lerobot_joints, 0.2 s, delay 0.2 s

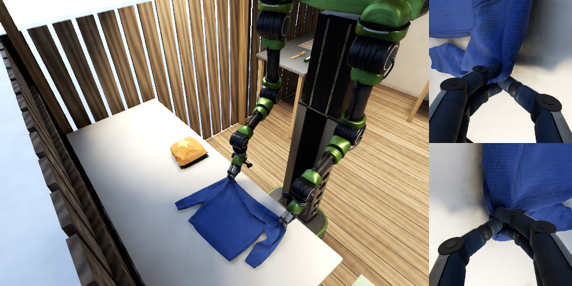R joints -17 -13 93 1 -88 5, 403 -131 48, 51 10 -86, 84 17 51, 0, tips 0 -5 145, 12 2 148, -12 6 147. L joints 6 -15 94 1 -88 -10, 402 234 47, 51 -7 -86, -86 4 -51, 0, tips 0 5 145, 12 -6 147, -12 -4 147. Torso joints 827. Base. Camera 1004 590 1134, -43 -62 -66, -79 61 -5
{"right_j1.pos": -16.7, "right_j2.pos": -13.2, "right_j3.pos": 92.7, "right_j4.pos": 0.5, "right_j5.pos": -88.4, "right_j6.pos": 5.2, "right_grip.pos": 0, "right_thumb_x.pos": 0.0, "right_thumb_y.pos": -4.7, "right_thumb_z.pos": 144.6, "right_index_x.pos": 11.5, "right_index_y.pos": 2.4, "right_index_z.pos": 147.6, "right_middle_x.pos": -11.5, "right_middle_y.pos": 6.4, "right_middle_z.pos": 147.3, "left_j1.pos": 5.7, "left_j2.pos": -14.8, "left_j3.pos": 93.9, "left_j4.pos": 0.8, "left_j5.pos": -88.4, "left_j6.pos": -10.1, "left_grip.pos": 0, "left_thumb_x.pos": 0.0, "left_thumb_y.pos": 4.6, "left_thumb_z.pos": 145.3, "left_index_x.pos": 11.5, "left_index_y.pos": -5.8, "left_index_z.pos": 147.4, "left_middle_x.pos": -11.5, "left_middle_y.pos": -3.7, "left_middle_z.pos": 146.8, "t1.pos": 827.4, "forward.pos": 0.0, "left.pos": 0.0, "turn_left.pos": 0.0}

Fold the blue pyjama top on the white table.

{"right_j1.pos": -17.0, "right_j2.pos": -13.6, "right_j3.pos": 92.7, "right_j4.pos": 1.1, "right_j5.pos": -89.2, "right_j6.pos": 6.6, "right_grip.pos": 0, "right_thumb_x.pos": 0.0, "right_thumb_y.pos": 18.6, "right_thumb_z.pos": 130.5, "right_index_x.pos": 11.5, "right_index_y.pos": -18.1, "right_index_z.pos": 135.9, "right_middle_x.pos": -11.5, "right_middle_y.pos": -14.8, "right_middle_z.pos": 135.9, "left_j1.pos": 5.6, "left_j2.pos": -15.5, "left_j3.pos": 94.1, "left_j4.pos": 0.6, "left_j5.pos": -88.8, "left_j6.pos": -9.9, "left_grip.pos": 0, "left_thumb_x.pos": 0.0, "left_thumb_y.pos": -20.3, "left_thumb_z.pos": 129.9, "left_index_x.pos": 11.5, "left_index_y.pos": 15.7, "left_index_z.pos": 135.9, "left_middle_x.pos": -11.5, "left_middle_y.pos": 16.5, "left_middle_z.pos": 135.9, "t1.pos": 827.4, "forward.pos": 0.1, "left.pos": 0.0, "turn_left.pos": 0.0}
